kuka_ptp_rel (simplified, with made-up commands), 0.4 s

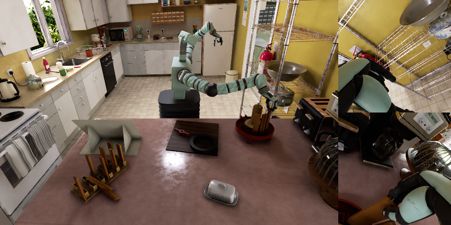R joints 62 76 -39 66 82 -94 77, 568 -573 238, 2 -2 -100, 69 -73 3, 6, tips 12 30 104, 20 48 105, 6 49 105. L joints 103 100 -48 114 146 -132 104, 357 350 458, 0 0 -100, -96 -29 0, 39, tips 13 -4 105, 13 -75 105, 5 -36 62. Torso joints 318. Base. Camera 41 -1715 879, -9 86 -50, 100 7 -5

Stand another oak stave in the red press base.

R: PTP_REL {A1 -3.20, A2 0.00, A3 -0.18, A4 1.37, A5 -1.56, A6 3.25, A7 0.61}
R: GRIP(0.0)
L: PTP_REL {A1 0.13, A2 0.12, A3 0.03, A4 0.15, A5 0.19, A6 -0.10, A7 0.14}
